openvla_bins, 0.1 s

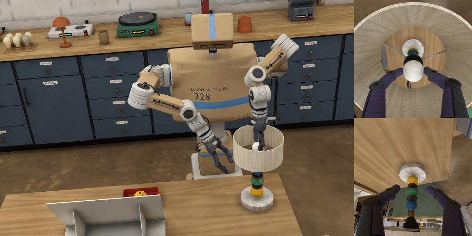R 218 203 1922, 58 79 22, 37 -49 79, 55, tips 0 -36 146, 0 35 147. L 330 112 1812, 6 86 51, 9 50 -86, 41, tips 0 30 146, 0 -27 147. Base. Camera 1328, -7 -86 -51

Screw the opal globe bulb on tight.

128 128 128 128 128 128 112 128 128 128 128 128 128 128 128 128 131 165 150 53 128 128 128 128 128 128 128 128 128
